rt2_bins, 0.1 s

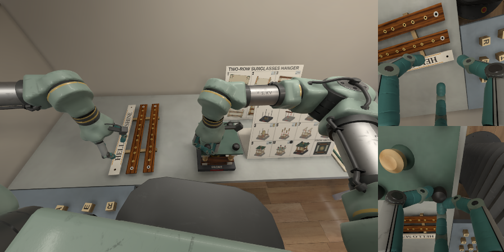R 377 -16 975, 0 0 -100, -95 32 0, 17, tips 0 -22 145, -3 13 138, -12 8 145. L 318 322 999, 0 0 -100, -89 -45 0, 62, tips 0 39 147, 34 -19 147, -34 -19 146. Base. Head 8 50. Camera 100 13 1431, 63 9 -77, 14 -99 0

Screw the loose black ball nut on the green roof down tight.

0 128 128 128 128 128 128 251 128 129 127 135 128 133 128 128 128 128 128 128 128 128 128 145 128 128 128 128 128 128 128 128 128 128 128 128 128 128
